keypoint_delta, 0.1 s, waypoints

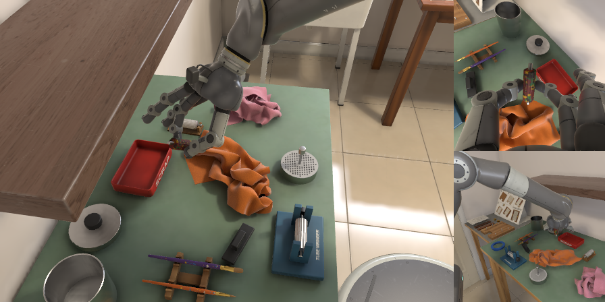R -95 528 522, -54 74 -41, -65 -6 75, 18, tips 0 -23 176, 30 95 177, 0 19 178, -30 95 176. Camera 677, -1 73 68, 100 2 0

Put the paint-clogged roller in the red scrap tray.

R448533539481490508501492488t500512496i500500500m500484494r500501500
